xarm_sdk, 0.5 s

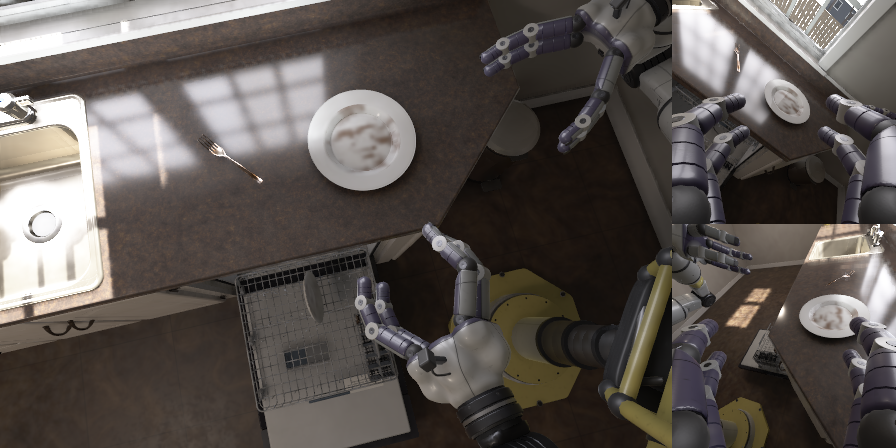R 598 -284 1133, 43 81 -41, 83 -53 -18, 202, tips 29 -117 235, 29 116 235, -29 116 235, -29 -116 235. L 682 146 1168, 69 -59 -41, -37 -78 50, 126, tips 29 78 235, 29 -73 235, -29 -73 235, -29 73 235. Camera 756 275 1892, 10 -19 -98, -89 -45 0
right.set_servo_cartesian([597.6, -284.2, 1132.9, -155.7, -63.5, 35.3])
right.set_gripper_position(850)
right.move_thumb(29.5, -116.6, 234.7)
right.move_index(29.5, 116.4, 234.7)
right.move_middle(-29.5, 116.4, 234.7)
right.move_ring(-29.5, -116.4, 234.7)
left.set_servo_cartesian([682.4, 145.6, 1167.8, 129.1, -49.7, 17.6])
left.set_gripper_position(530)
left.move_thumb(29.5, 78.4, 234.9)
left.move_index(29.5, -73.1, 234.7)
left.move_middle(-29.5, -73.1, 234.7)
left.move_ring(-29.5, 73.4, 234.7)

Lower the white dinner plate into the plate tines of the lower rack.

right.set_servo_cartesian([597.5, -284.3, 1133.1, -155.4, -63.8, 35.0])
left.set_servo_cartesian([761.2, 54.1, 1119.1, 130.5, -35.1, 20.8])
left.set_gripper_position(488)
left.move_thumb(29.5, 71.3, 235.0)
left.move_index(29.5, -70.2, 234.7)
left.move_middle(-29.5, -70.2, 234.7)
left.move_ring(-29.5, 70.4, 234.7)
